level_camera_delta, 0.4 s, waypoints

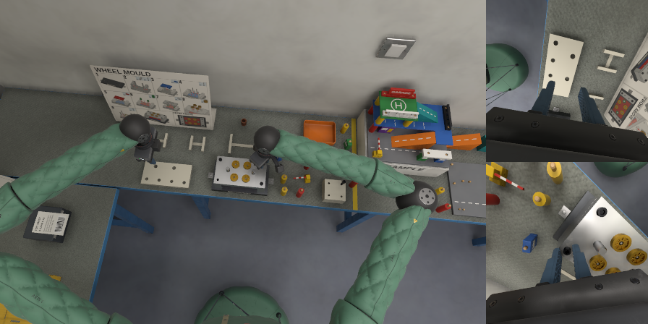R 77 1147 427, 0 100 0, -71 0 -71, 20. L -317 1076 429, 1 100 0, 10 0 99, 42. Base. Camera 1248, 0 94 35, 100 0 0

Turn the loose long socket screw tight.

R499500500500476500500 L500500500501501500500 B500500500
